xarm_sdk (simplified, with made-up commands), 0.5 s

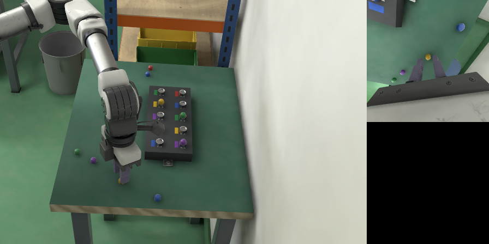R 659 -207 834, 0 0 -100, 31 -95 0, 26. Camera 577 -927 1701, 21 69 -69, 97 -22 8
arm.set_servo_cartesian([658.6, -207.5, 834.0, -179.9, 0.0, 18.0])
arm.set_gripper_position(198)

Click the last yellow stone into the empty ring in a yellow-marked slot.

arm.set_servo_cartesian([659.0, -207.6, 827.0, -180.1, 0.0, 18.1])
